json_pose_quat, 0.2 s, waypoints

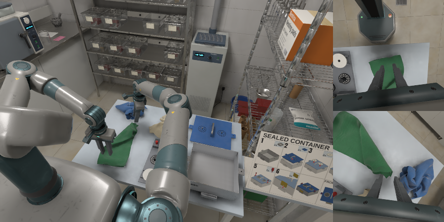R 715 115 78, -1 21 -98, 85 52 10, 39. L 420 152 96, 0 0 -100, -10 100 0, 30. Base. Camera -52 -285 912, 71 19 -68, 27 -96 2
{"right": {"position": [0.715, 0.115, 0.078], "rotation": [0.055, -0.484, -0.869, -0.089], "gripper": 0.039}, "left": {"position": [0.420, 0.152, 0.096], "rotation": [0.000, -0.048, 0.999, 0.001], "gripper": 0.030}, "base": [0.000, 0.000, 0.000]}

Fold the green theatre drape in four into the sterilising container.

{"right": {"position": [0.713, 0.114, 0.079], "rotation": [0.045, -0.388, -0.916, -0.093]}, "left": {"position": [0.421, 0.137, 0.089], "rotation": [0.000, -0.057, 0.998, -0.004]}}
